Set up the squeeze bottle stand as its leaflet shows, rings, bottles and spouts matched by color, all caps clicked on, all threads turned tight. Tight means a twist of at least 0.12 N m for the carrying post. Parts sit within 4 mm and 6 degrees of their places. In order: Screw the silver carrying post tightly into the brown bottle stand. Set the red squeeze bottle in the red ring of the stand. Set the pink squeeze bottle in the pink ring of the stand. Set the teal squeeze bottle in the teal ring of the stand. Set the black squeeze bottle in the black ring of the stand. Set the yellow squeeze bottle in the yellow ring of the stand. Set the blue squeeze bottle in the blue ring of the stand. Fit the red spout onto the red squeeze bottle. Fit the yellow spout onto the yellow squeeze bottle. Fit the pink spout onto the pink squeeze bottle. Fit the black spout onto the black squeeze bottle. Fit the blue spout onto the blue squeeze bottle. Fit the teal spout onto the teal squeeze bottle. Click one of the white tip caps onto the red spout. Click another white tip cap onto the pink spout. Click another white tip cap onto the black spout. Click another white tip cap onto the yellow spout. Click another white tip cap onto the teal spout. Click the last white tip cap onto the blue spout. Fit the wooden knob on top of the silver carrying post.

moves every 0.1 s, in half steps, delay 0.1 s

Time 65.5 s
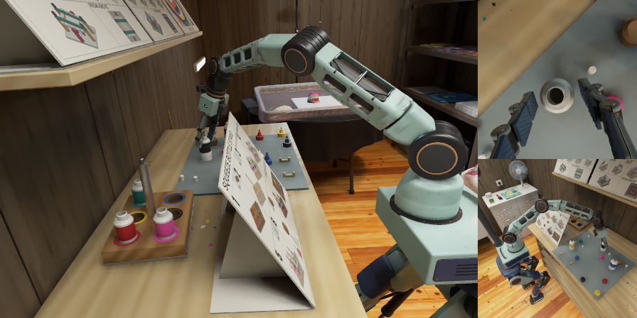C523 R459599529468593519551500586060e537519449

hold
R500498500500500500480
hold
hold
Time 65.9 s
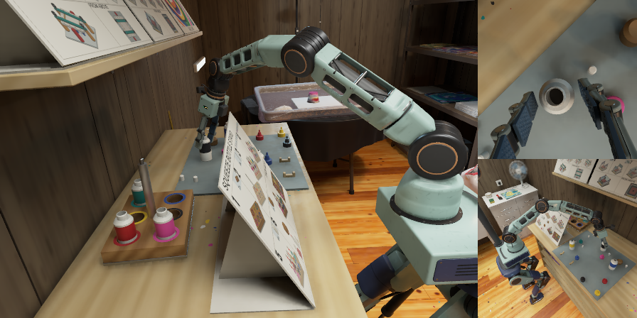C523 R459599530468593519550500586059e537520450

hold
hold
hold
R499488498
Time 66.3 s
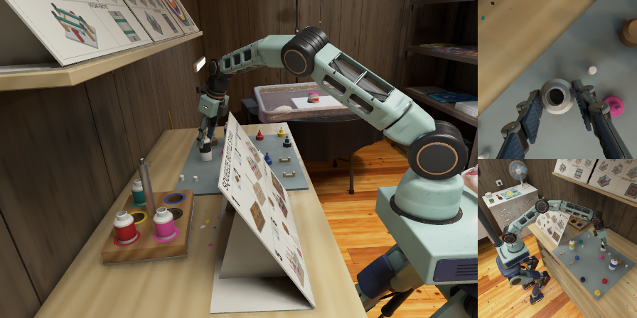C523 R459599530468593519550500586043e537520450

R500474493
R495460474
R490454450500500497500e499474458
R485460424499502496500e496470441
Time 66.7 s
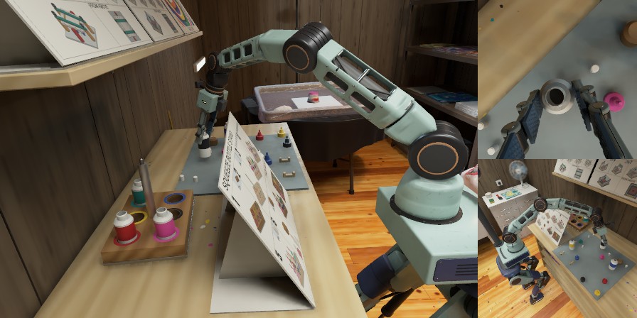C523 R458593526468593519550500586043e537517448

R483474408498502494500
R484484402498502494500
R483488400501502494500
R484492398499502496500
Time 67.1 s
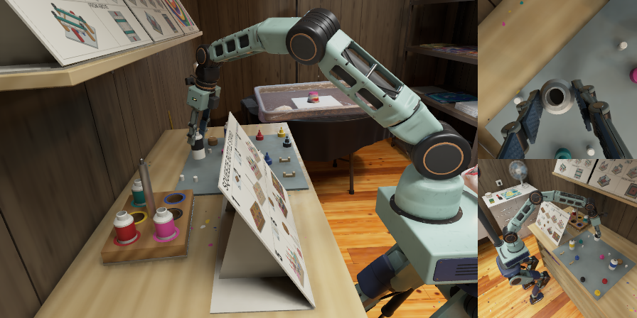C523 R455587505471594518552499586043e537510434

R483494398498502494500
R486496398
R488498397499500496500
R492498399
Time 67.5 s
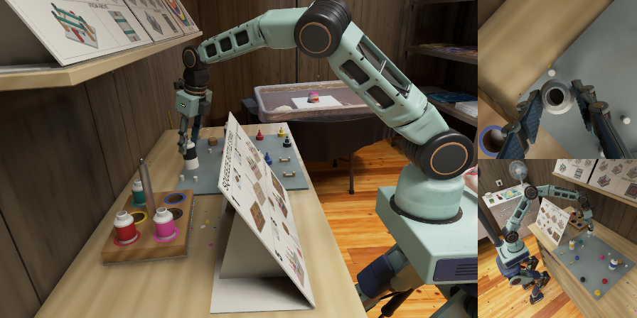C523 R452586483475595519553497585043e539506420

R493500400e517486442
R495500396e520486443
R497500395e522486446
R496500398498498501500e523486450
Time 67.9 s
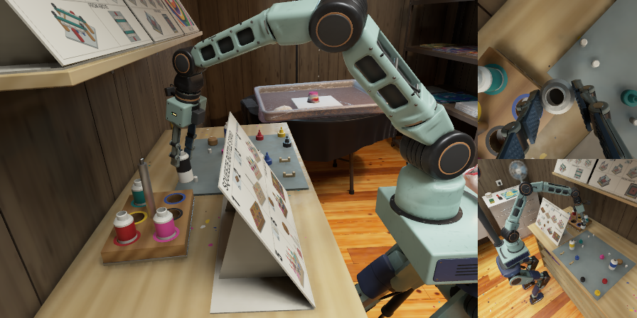C523 R451586460475595519553497585043e543502408

R495502399500498503500e524488455
R493502400501498504500e525490456
R492504406501498504500
R491506422499498506500
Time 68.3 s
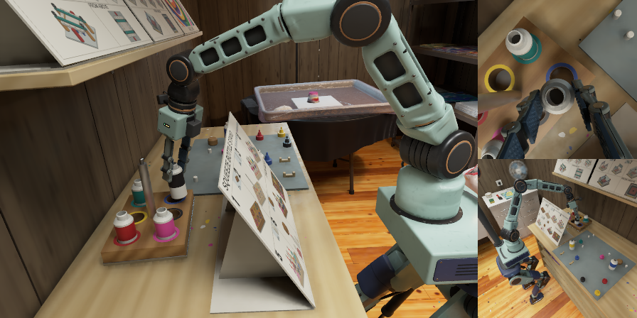C523 R450586438472594519551498586043e548499397

R489504438499498506500
R490502460499498506500
R492502476
R497502490
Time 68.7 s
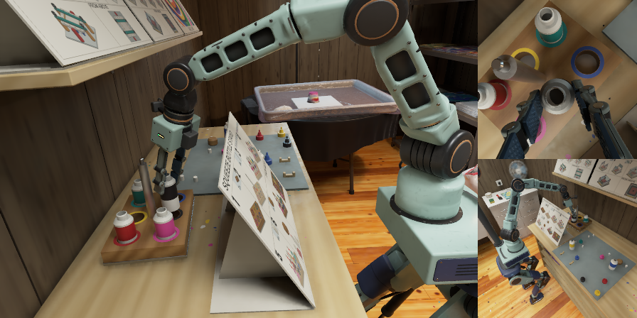C523 R447587426468593518550500586043e551499391

hold
hold
hold
R500508500501500502500
R500518500
